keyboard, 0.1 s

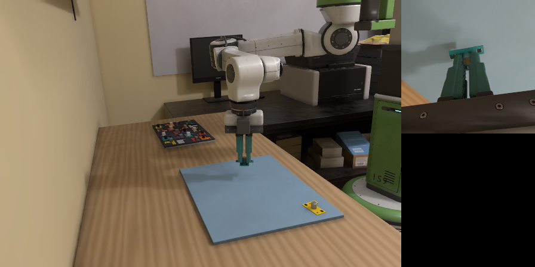R 96 336 795, 0 100 0, 99 0 -15, 10. Base. Camera 404, -2 32 95, 100 6 0

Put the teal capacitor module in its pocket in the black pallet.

> a7 w22 q5 x4
